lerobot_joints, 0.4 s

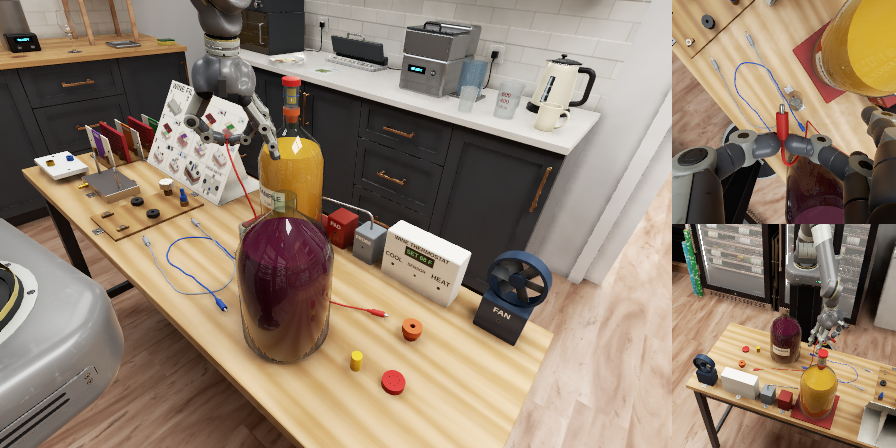R joints -9 26 12 105 -15 53 53, 570 198 304, 3 10 -99, 68 -73 -5, 3, tips 0 -16 157, 30 94 176, 0 11 160, -30 95 176. Torso joints 868. Base. Camera 53 -359 610, 72 40 -56, 52 -85 6
{"j1.pos": -9.0, "j2.pos": 26.4, "j3.pos": 12.1, "j4.pos": 104.7, "j5.pos": -15.0, "j6.pos": 53.4, "j7.pos": 53.5, "grip.pos": 2, "thumb_x.pos": 0.0, "thumb_y.pos": -15.8, "thumb_z.pos": 157.3, "index_x.pos": 30.3, "index_y.pos": 94.4, "index_z.pos": 176.3, "middle_x.pos": 0.0, "middle_y.pos": 10.7, "middle_z.pos": 160.2, "ring_x.pos": -30.3, "ring_y.pos": 95.0, "ring_z.pos": 176.3, "t1.pos": 868.4, "forward.pos": 0.0, "left.pos": 0.0, "turn_left.pos": 0.0}

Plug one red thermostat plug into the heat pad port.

{"j1.pos": -11.2, "j2.pos": 26.7, "j3.pos": 11.6, "j4.pos": 103.9, "j5.pos": -14.8, "j6.pos": 53.8, "j7.pos": 57.9, "grip.pos": 0, "thumb_x.pos": 0.0, "thumb_y.pos": -9.8, "thumb_z.pos": 154.3, "index_x.pos": 30.3, "index_y.pos": 95.0, "index_z.pos": 176.4, "middle_x.pos": 0.0, "middle_y.pos": -2.3, "middle_z.pos": 152.3, "ring_x.pos": -30.3, "ring_y.pos": 94.0, "ring_z.pos": 176.3, "t1.pos": 868.4, "forward.pos": 0.1, "left.pos": 0.0, "turn_left.pos": 0.0}
